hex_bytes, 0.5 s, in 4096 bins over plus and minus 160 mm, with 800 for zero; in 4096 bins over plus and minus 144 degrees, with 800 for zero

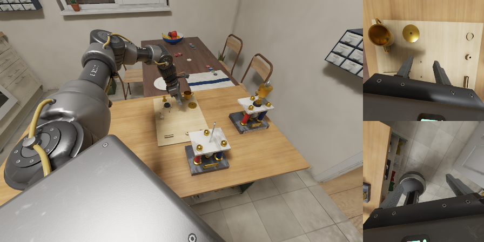R 578 373 53, 0 100 0, 76 0 -65, 110. L -6 538 656, 34 94 -1, -3 -1 -100, 51. Base. Head 41 48. Camera 638, 0 74 67, 100 0 0

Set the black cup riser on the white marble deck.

8008008008008008000003CA5B886C83C84D77588E800800800800800
